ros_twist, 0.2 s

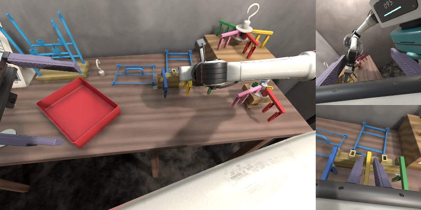R 564 -310 112, 75 -18 -64, -23 -97 0, 28. L 351 83 324, -40 -92 -7, -83 39 -40, 128. Base. Head -20 53. Camera 140 -25 532, 57 -20 -80, -34 -94 0

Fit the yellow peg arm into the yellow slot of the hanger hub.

right_twist: {linear: {x: 0.001, y: -0.001, z: -0.002}, angular: {x: -0.02, y: -0.04, z: 0.00}}
right_gripper: {position: 0.000}
left_twist: {linear: {x: 0.000, y: 0.000, z: 0.000}, angular: {x: 0.00, y: 0.00, z: 0.00}}
left_gripper: {position: 0.128}
cmd_vel: {linear: {x: 0.000, y: 0.000}, angular: {z: 0.00}}
head: {pan: 0.00, tilt: 0.00}
